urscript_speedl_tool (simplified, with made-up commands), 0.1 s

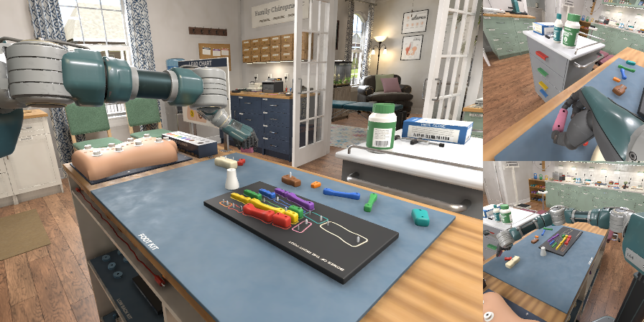R 13 297 1124, 18 88 43, 93 0 -37, 29, tips 15 15 124, 15 75 125, 6 43 67, -10 40 59, -21 40 54. Base. Camera 362, -1 30 95, 100 4 0

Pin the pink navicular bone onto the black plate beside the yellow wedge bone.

speedl(in_tool([-0.153, 0.154, -0.147, 0.26, 0.01, -0.51]), a=5)
rq_move(217)
set_thumb([0.000, 0.000, 0.000])
set_index([0.000, 0.000, 0.000])
set_middle([0.000, 0.000, 0.000])
set_ring([-0.005, 0.005, -0.010])
set_little([0.000, 0.000, 0.000])
set_base([0.000, 0.000, 0.00])
